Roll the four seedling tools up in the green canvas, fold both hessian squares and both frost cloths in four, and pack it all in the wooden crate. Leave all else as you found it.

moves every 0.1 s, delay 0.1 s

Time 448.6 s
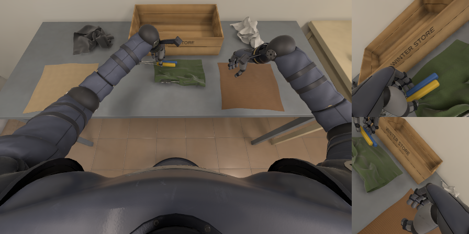C566 R568622369500600500466500594032t515523624i521571625m504570625r488571622l472573609e620588280 L480630389500600493494493400026t514473624i521432625m504433625r488438622l472435610e427593309 E500566

L454500498
L454502498
L454504497
L455506497
L457507497e474495486
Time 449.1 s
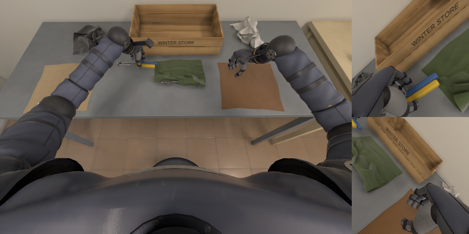C566 R568622369500600500466500594032t515523624i521571625m504570625r488571622l472573609e620588280 L452632388500600493494493400026t514473624i521432625m504433625r488438622l472435610e407594300 E500566

L462510497t502488497
L468510497
L476511498
L484510499t501488497
L492510500
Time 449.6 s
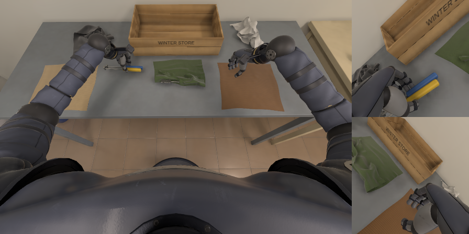C566 R568623369500600500467500594032t515523624i521571625m504570625r488571622l472573609e620588280 L436638387500600493494493400026t515473624i521432625m504433625r488438622l472435610e399593294 E500566

L496511500
L498511500
L498509500
L499507500
L500506500
